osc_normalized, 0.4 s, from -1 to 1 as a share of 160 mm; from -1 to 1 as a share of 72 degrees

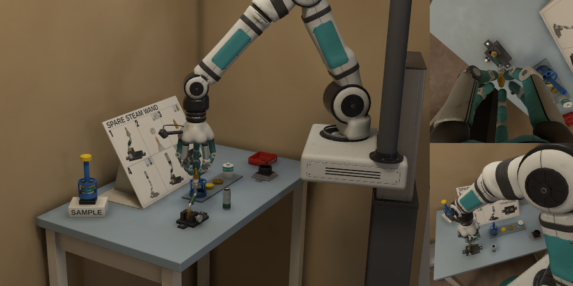R 480 146 163, 0 0 -100, -40 -92 0, 28, tips 0 -23 146, 21 -8 145, 15 16 146, -11 19 146, -20 -8 146. Base. Camera 10 1860 814, 22 -93 -31, -97 -24 1

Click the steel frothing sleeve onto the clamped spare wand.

[-0.196, -0.259, 0.164, -0.001, -0.001, -0.143, 0.45, 0.000, -0.013, 0.007, 0.001, -0.001, 0.005, 0.003, 0.011, 0.003, -0.011, 0.011, 0.000, -0.011, -0.005, 0.002, 0.000, 0.000, 0.000]
